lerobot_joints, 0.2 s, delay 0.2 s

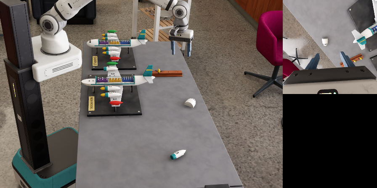R joints 57 44 67 1 61 -81, 439 -578 299, 8 -9 -99, -39 91 -12, 70. Torso joints 592. Base. Camera -777 -1566 1073, 58 60 -55, 74 -67 5
{"j1.pos": 57.1, "j2.pos": 44.2, "j3.pos": 67.4, "j4.pos": 1.3, "j5.pos": 61.3, "j6.pos": -81.0, "grip.pos": 63, "t1.pos": 592.4, "forward.pos": 0.0, "left.pos": 0.0, "turn_left.pos": 0.0}

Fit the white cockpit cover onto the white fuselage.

{"j1.pos": 56.8, "j2.pos": 49.3, "j3.pos": 69.1, "j4.pos": 0.1, "j5.pos": 61.6, "j6.pos": -80.0, "grip.pos": 63, "t1.pos": 592.5, "forward.pos": 0.0, "left.pos": 0.0, "turn_left.pos": 0.0}
